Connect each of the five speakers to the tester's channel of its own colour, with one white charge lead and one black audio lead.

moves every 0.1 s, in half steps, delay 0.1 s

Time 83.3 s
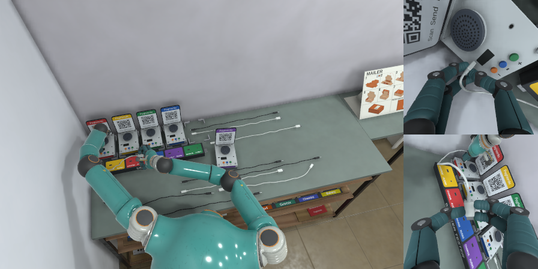C553 R421799442437554556512436575012t500483630i512512630m488512630e530779395 L347829471459590514568540439000t500503642i512489647m488503643e385749395

Lt500517503i500492499m500480503
Lt500519503i500490499m500478503
Lt500520504i500490500
Lt500508501i500494500m500491501
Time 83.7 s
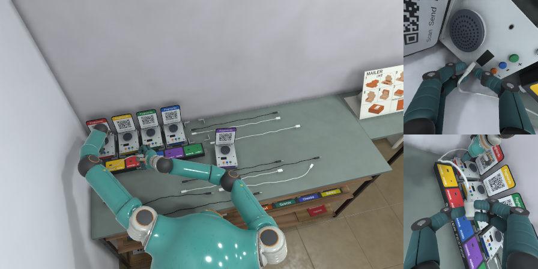C553 R421799442437554556512436576012t500483630i512512630m488512630e530779395 L347830471459590514568540438016t500518644i512483646m488485646e385749395

Lt500503501i500499500
Lt500502501
Rt500505497
hold
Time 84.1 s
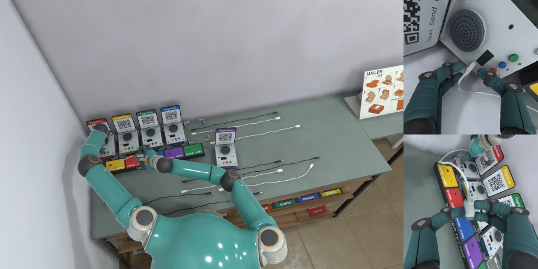C553 R421799442437554556512436576012t500483630i512512630m488512630e530779395 L347830471459590514568540438023t500521645i512480646m488480646e385749395

Lt500502501
Lt500502502
Lt500503502
R501500502 L500500500
R503500507 L501488502
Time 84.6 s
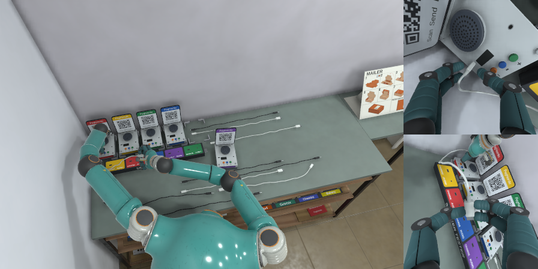C553 R421799442437554556512436576012t500484629i512512630m488512630e530779395 L348830471459590514568540438023t500520646i512480646m488480646e385749395

R507500512 L503470503
R511500517 L509456507t500500499
R512500521 L517450511t500499499
R513500523 L523452517t500498499
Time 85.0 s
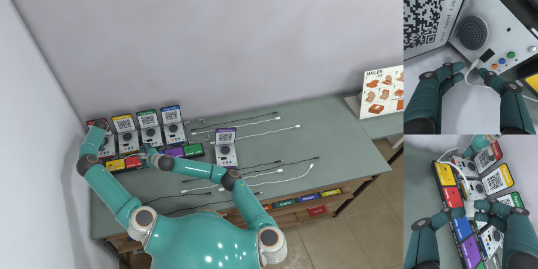C553 R423799445437554556512436576012t500484629i512512630m488512630e531779396 L350821472459590514568540438025t500522646i512480646m488480646e385745394

R513500523 L529454521t500496499i500503500m500503500
R513500523 L532446522t500492498i500505499m500505499
R513500523 L532434516501498497500t500497500i500502500m500503500
R513500523 L535436508504492488500t500492497i500506498m500506498
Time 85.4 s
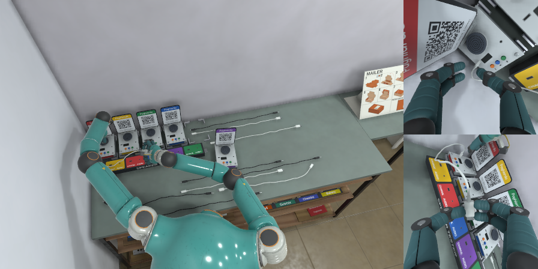C553 R426799450437554556512436576012t500484629i512512630m488512630e533778396 L355811476460590514568540438017t500518645i512483646m488483646e387743395

R513500523 L540446504503488475500t500484493i500513495m500513495
R513502523 L544456503503486469500t500502501i500500501m500499501
R513502523 L548462503504484466500i500496502
R513500523 L552468502504482466500e506484504
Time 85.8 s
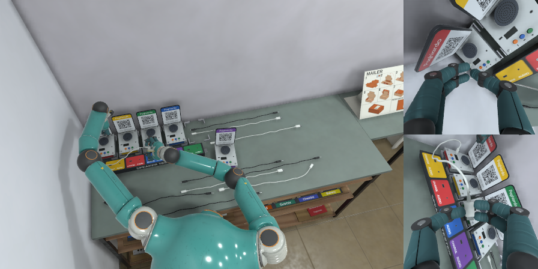C553 R429799455437554556512436576012t500484629i512512630m488512630e535778397 L365799477476596514580528446004t500510642i512489644m488489644e388739395

R513500523 L555472503502482467500
R513500523 L556476502501482468500
R512502521 L556480502498484467500
R512500521 L556480502498484467500
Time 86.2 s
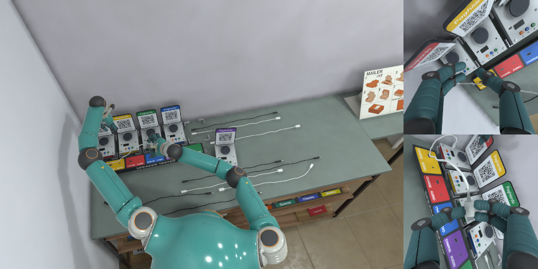C553 R432799460437554556512436575012t500484629i512512630m488512630e536776398 L379793478502599514591504459017t500518645i512483646m488483647e390737396

R513500523e503502501 L559482503496482467500
R513500523500498500500 L560486501496482467500
R513502523 L560488501494484468500
R513498523 L559488499494484466500
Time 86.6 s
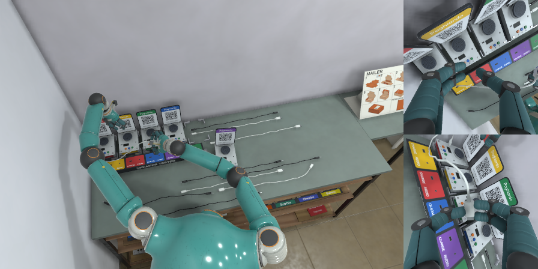C553 R434799465437554556512436576012t500484629i512512630m488512630e537777398 L391789478522597513594483470018t500518646i512483646m488483647e391737397

R513500523 L562492500492484467500
R513500523 L559494499490484467500
R513500523 L561494498490484467500
R512500521 L561496498490486467500
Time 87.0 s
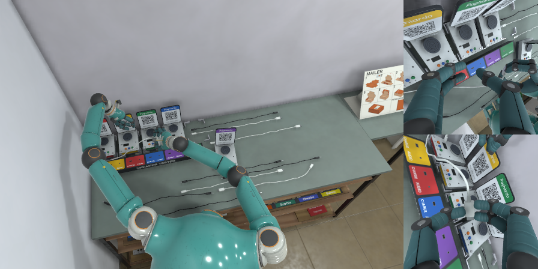C553 R437799470437554556512436576012t500484629i512512630m488512630e537775398 L406787478544589510589458484018t500518646i512483646m488483647e391739398

R512500521 L561498496488486468500
R513502523 L562502494487486466500
R513500523 L560504490486488469500
R511500517 L553508487490492480500e488504490
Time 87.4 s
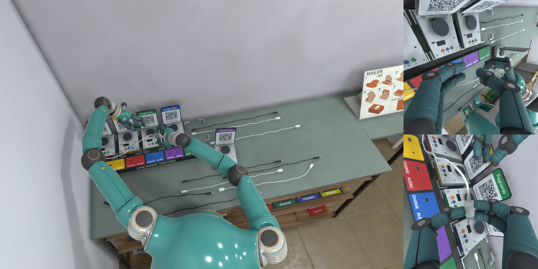C553 R440799475437554556512436576012t500484629i512512630m488512630e537774399 L420786477564577508577436498018t500518646i512483646m488483647e390742398

R506500511 L541510484496496491500e486492486
R504500505 L524508489
L507504495499500498500
hold
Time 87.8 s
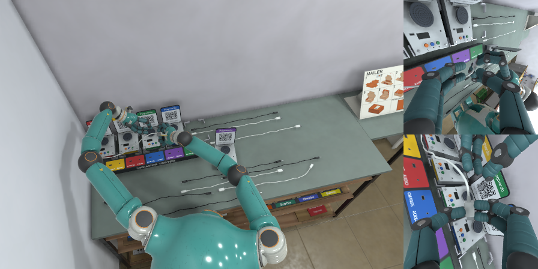C553 R442799477437554556512436575012t500484629i512512630m488512630e537774399 L427788474568573507573431502018t500518646i512483646m488483647e387742396

hold
L514510503505496509500
L528518506509492518500
R500500500 L527516505508494514500
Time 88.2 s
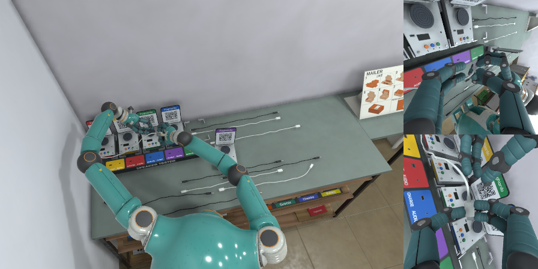C553 R442799477437554556512435575012t500484629i512512630m488512630e537774399 L429789475565575510575434502018t500518646i512483646m488483647e387741395

L519512499
L515510488
R500500500499500498500 L513508478
L515506477
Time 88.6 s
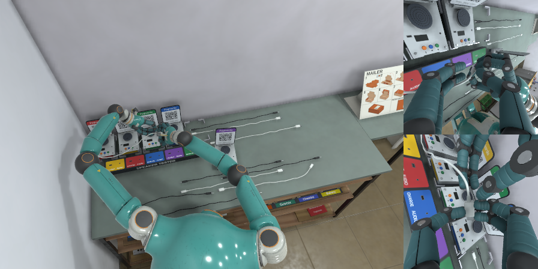C553 R442799477437554556512436576012t500484629i512512630m488512630e537774399 L433792474562578513578437502017t500518645i512483646m488483647e386740393

L516506481
L516510492
L515512501
L514512503
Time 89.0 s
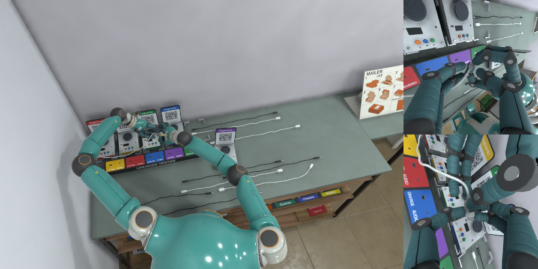C553 R442799477437554556511436576012t500484629i512512630m488512631e537773399 L437794470562578513578437502018t500518645i512483646m488483647e384740391

L510508505
hold
L503500501
Lt500496500i500504500m500505500
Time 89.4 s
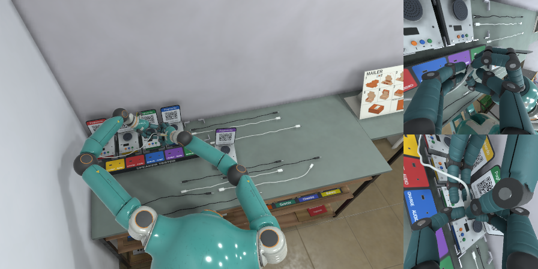C553 R442799477437554556511436576012t500484629i512512630m488512631e537773399 L439795471562578513578437502018t500518645i512483646m488483647e384740392

Lt500495500
Lt500495500i500504500m500506500
Lt500495500i500505500m500506500
Lt500495500m500506500
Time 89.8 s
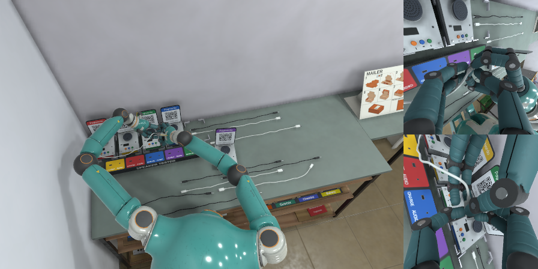C553 R442799477437554556511436576012t500484629i512512630m488512631e537773399 L439795471562578513578437502009t500514645i512487646m488488647e384740392

Lt500495500i500505500m500506500
Lt500495500i500499500m500506500
Lt500499500i500499500m500506500
Lt500493497i500506498m500507497
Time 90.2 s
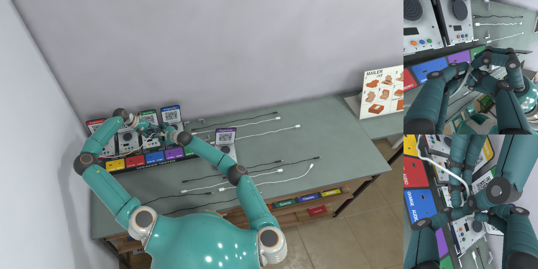C553 R442799477437554556511436576012t500484629i512512630m488512631e537773399 L439795471562578513578437502002t500509646i512488647m488493648e384740392

Lt500486493i500513495m500512494
Lt500488494i500512496m500510495
Lt500488495
Lt500488494i500512495m500506497
Lt500487494i500513495
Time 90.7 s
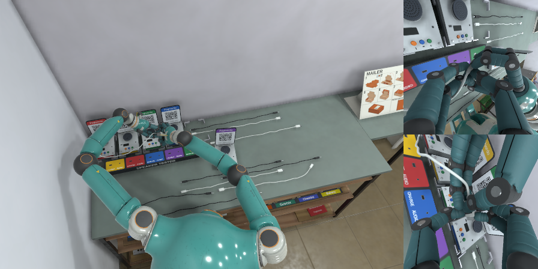C553 R442799477437554556512436576012t500484629i512512630m488512630e537773399 L439795471562577513578437502000t500507645i512489647m488499645e384740392

Lt500487493m500507496
Rt500503499m500497499 Lt500486492i500514494
Rt500501500i500499500m500499500 Lt500485492i500515494m500508496
Rt500499500i500501500m500501500
Rt500498500i500502500m500502500 Lt500484491i500516493m500509495
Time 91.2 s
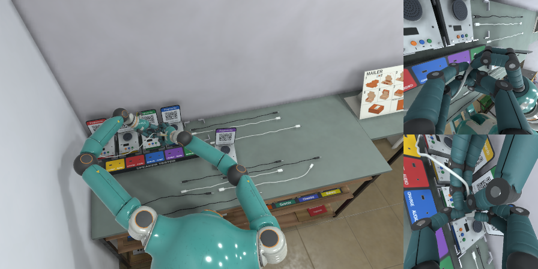C553 R442799477437554556512436576013t500483630i512512630m488513631e537773399 L439795471562577513578437502000t500506645i512489647m488500644e384740392

Rt500497500i500504500m500504500 Lt500483491i500517493
Rt500496500i500505500m500505500 Lm500510495
Rt500495500i500506500m500506500 Lt500482490i500518492
Rt500498500 Lm500510495
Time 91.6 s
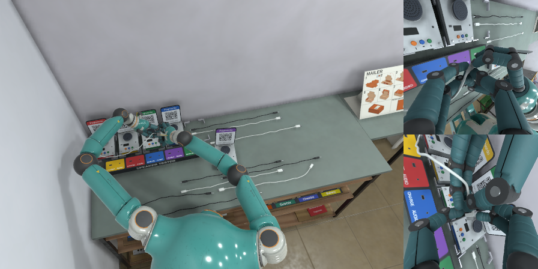C553 R442799477437554556512436576022t500479630i512517631m488517631e537773399 L439795471562578513578437502000t500506645i512489647m488500644e384740392

Lt500481489i500519491m500511494
Lt500480488i500520491
Ri500501500 Lt500479488m500512494
Lt500479487i500521490m500512493
hold
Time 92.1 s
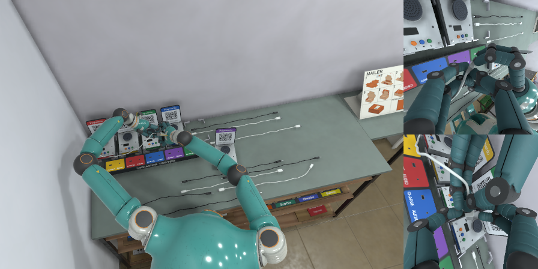C553 R442799477437554556512436576025t500478630i512520631m488520631e537773399 L439795471562577513578437502000t500506644i512489647m488501644e384740392

Lt500477486i500522489m500513492
hold
Lt500476485i500523489m500514492 B500499501
B500495508
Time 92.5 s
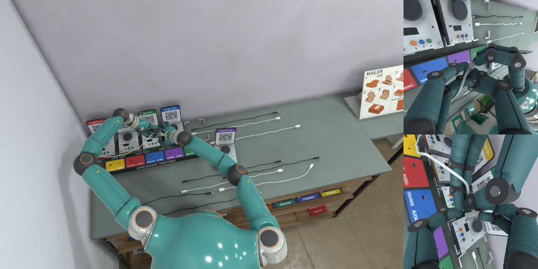C553 R442799477437554556511436576025t500478630i512520631m488520631e537773399 L439795471562577513578437502000t500505644i512489647m488501644e384740392

R500500500 Lt500475484i500525488m500515491 B501487521
B501479533
Lt500474483i500526487m500516491 B501476538
B501479534
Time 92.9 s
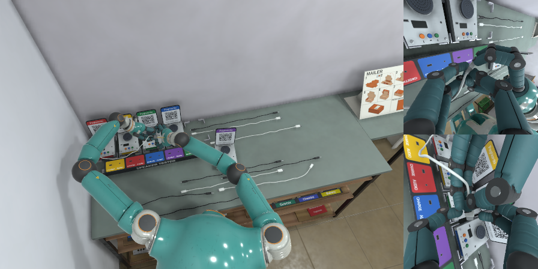C553 R436799472433554551506436576025t500478630i512520631m488520631e537773400 L434795466561577518578437508000t500505644i512489647m488501644e385740385

B501485523
B500493511
B499494510
B499488521
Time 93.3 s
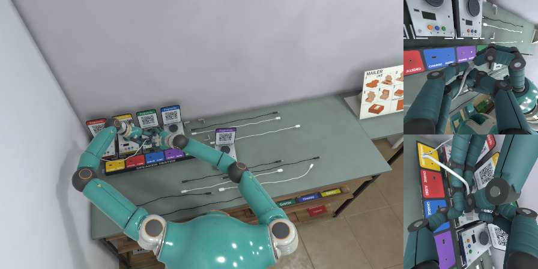C553 R433799467430554547501436577025t500478630i512520631m488520631e538773402 L431795461559577521577437513000t500505644i512489647m488502644e387740375

B498480533
B498476537
B498478534
B499485523
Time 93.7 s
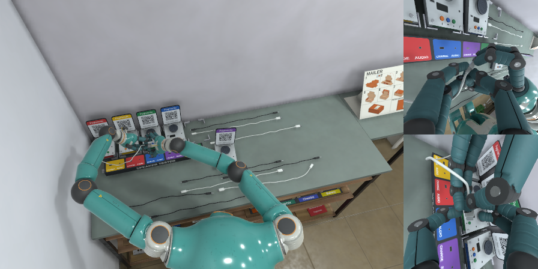C553 R427798456426554539493436576025t500478630i512520631m488520631e538773404 L426795450557578528575438521000t500505644i512489647m488502644e391740360

B499493511
B499494511
B497487522
B495480533
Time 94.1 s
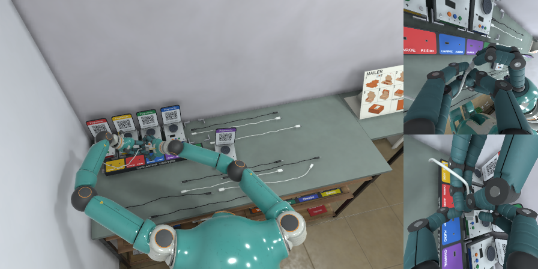C553 R423799452424555535489436576025t500478630i512520631m488520631e538773404 L422796445556577530574437525000t500505644i512489647m488502644e394740353

B495476537
B496479533
B497486522
hold
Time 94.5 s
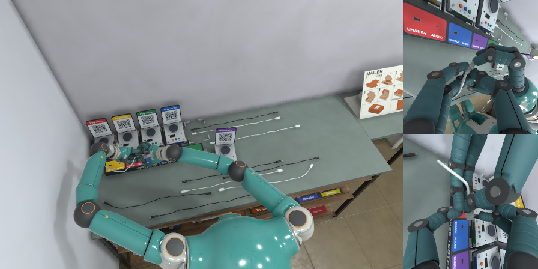C553 R421798441421554528483436574025t500478630i512520631m488520631e538773404 L420795434552578536572438531000t500505644i512489647m488502644e398740342

hold
hold
hold
hold
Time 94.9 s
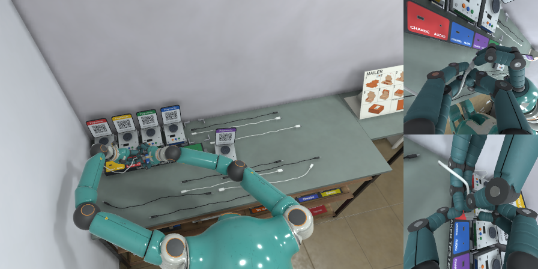C553 R420799441421554528482436574025t500478630i512520631m488520631e538773404 L419795434552577536571437532000t500505644i512489647m488502644e399740340

hold
hold
R518498508 L490508510502502504500
R540492517 L480516517504506510500
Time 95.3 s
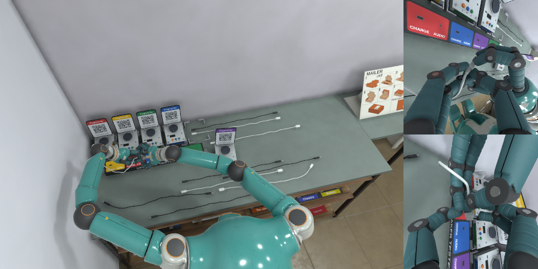C553 R420799440421554528482436574025t500478630i512520631m488520631e538773404 L419795434552578536572438531000t500505644i512489647m488502644e399740340

R557490522 L479518519505514520500
R569488520 L482514517507518528500
R576486516 L482512515507520530500
R576486512 L482512515505522530500
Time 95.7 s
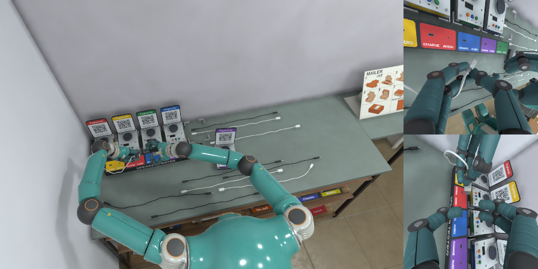C553 R434796445421554528482435574025t500478630i512520631m488520631e550775412 L414799438542584534584449520000t500505644i512489647m488502644e401741345

R576488506 L483514518505524530500
R576488504e575514522 L483516518503522530500
R576488502 L484516516503522530500
R576488498 L486514516501524530500
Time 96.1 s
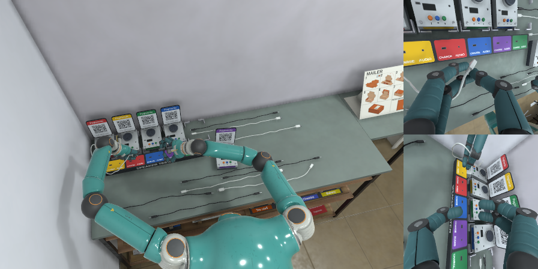C553 R451793446421554528482435574025t500478630i512520631m488520631e567778419 L410803442528591531595469503000t500505644i512489647m488502644e403741350

R576488496 L484514516501524528500
R576490496 L484516516499524528500
R576488494 L484518514497526530500
R576486490 L488516516497526528500
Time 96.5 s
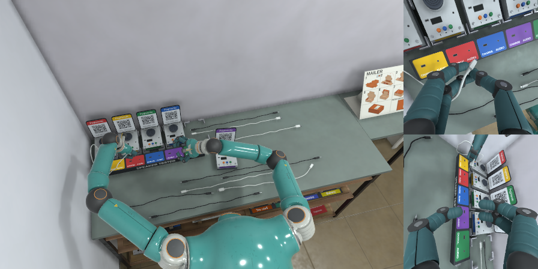C553 R468791445421554528482435574025t500478630i512520631m488520631e583779421 L406806445513595527598491485000t500505644i512489647m488502644e406741355

R576488490 L486518516495524528500
R574490490 L486518514495524528500e519496529
R574490488 L486518514493526528500
R576488486 L488518514491526526500
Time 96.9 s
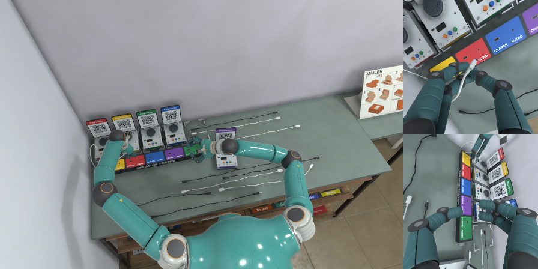C553 R485788443421554528482435574025t500478630i512520631m488520631e600778421 L403810448497597523593511466000t500505644i512489647m488502644e410741361

R576488486 L488522514491526526500
R574490484 L488522514491526526500
R575490482 L490524512489524526500
R572490484 L492524510487524526500
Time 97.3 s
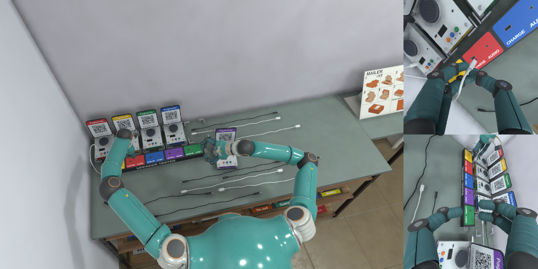C553 R504785439421554528482435574025t500478630i512520631m488520631e621775415 L399816451480597517579526445000t500505644i512489647m488502644e415743369

R558492488498500500500 L492526508489518520500
R540494489 L494524506494512512500
R520496495 L498516502
hold
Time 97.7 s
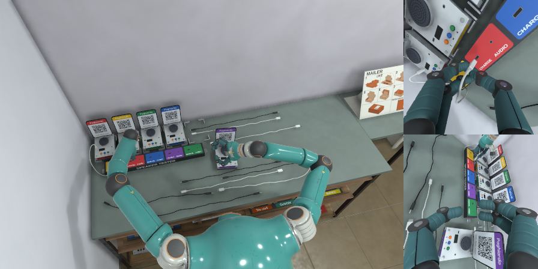C553 R513784436421554528482436574025t500478630i512520631m488520631e630773411 L398820452472595514570530436000t500505644i512489647m488502644e418746372

R500500500
hold
L500502500498498502500
L502510502494494512500
L504516504489490522500
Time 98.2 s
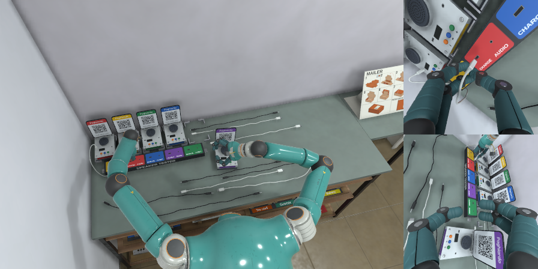C553 R513784436421554528482436575025t500478630i512520631m488520631e631772411 L398821452472595513571530436000t500505644i512489647m488502644e418746373

L504518502493492518500
R500500500 L502516500
L500514498
L500510500
